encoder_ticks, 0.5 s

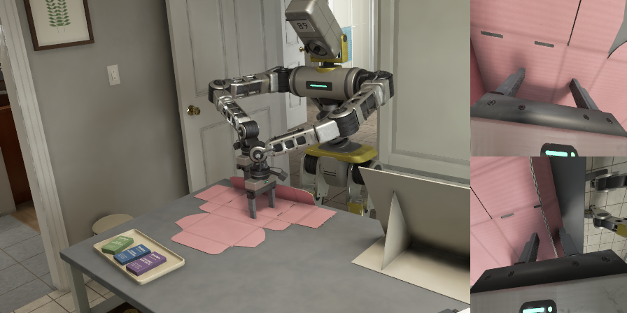R joints 91 24 -110 94 89 -70 -21, 439 -78 912, 0 0 -100, -100 -3 0, 40. L joints 78 8 -99 58 86 -75 -37, 528 40 875, 0 0 -100, 100 2 0, 89. Torso joints 469. Base. Camera 1630 1032 1561, -67 -67 -31, -68 72 -9
3080,2320,793,3119,3062,1251,1806,40,2939,2142,921,2712,3022,1196,1624,89,469,0,0,2048

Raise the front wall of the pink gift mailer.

3091,2362,768,3251,3018,1266,1906,0,2931,2141,916,2709,3018,1204,1625,90,470,0,0,2048
